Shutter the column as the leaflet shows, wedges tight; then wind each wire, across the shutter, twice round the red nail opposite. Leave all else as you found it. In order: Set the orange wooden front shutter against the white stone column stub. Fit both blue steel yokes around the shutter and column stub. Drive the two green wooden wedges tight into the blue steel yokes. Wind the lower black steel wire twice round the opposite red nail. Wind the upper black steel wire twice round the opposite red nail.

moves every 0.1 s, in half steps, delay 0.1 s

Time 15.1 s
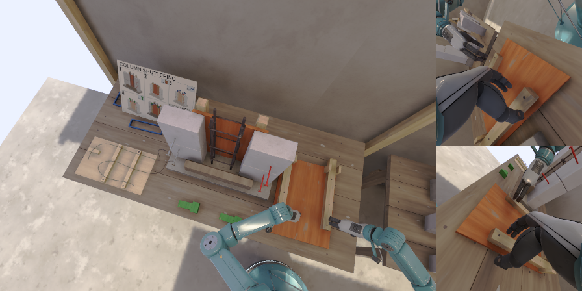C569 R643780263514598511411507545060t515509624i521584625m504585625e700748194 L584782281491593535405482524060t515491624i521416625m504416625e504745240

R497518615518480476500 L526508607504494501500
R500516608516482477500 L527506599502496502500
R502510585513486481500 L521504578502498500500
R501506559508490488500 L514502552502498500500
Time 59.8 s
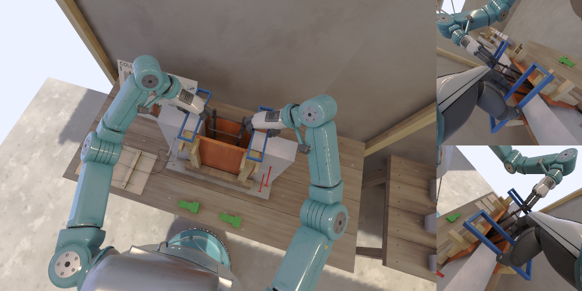C569 R537671325503600508404501528045t514515624i520574625m504575625e572660260 L484671342504598520405498530045t515483624i521424626m504423625e416666308

L498498498
hold
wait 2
R498510498500502500500 L500510502496500499500
R498522498498502498500 L500522502494498499500
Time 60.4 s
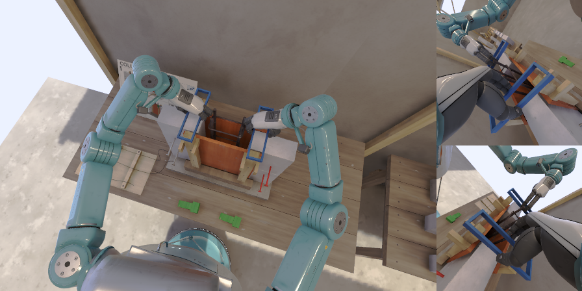C569 R537671325503600508404501528045t514515624i520574625m504575625e572661260 L484672342504598520405498530045t515483624i521424626m504423625e416667308

R500526500 L500526502
R500522500 L500522500
R500520498 L500518498
R500520498502500502500 L499520496500500498500
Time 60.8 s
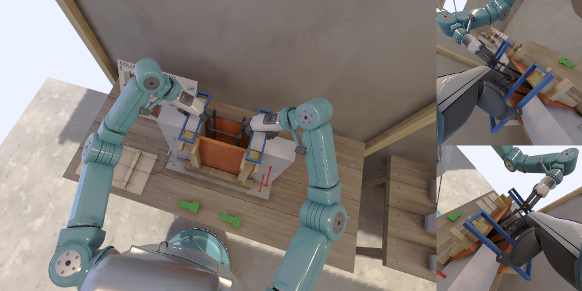C569 R536677325504600507404502529045t514515624i520574625m504575625e573664259 L484677342504598517405499530045t515483624i521424626m504423625e415670308

R502522498503500504500 L497524496499500494500
R501526496501500506500 L495526497497500494500
R499524494501500508500 L495524497497500492500
R501520492503500508500 L497520494499500492500
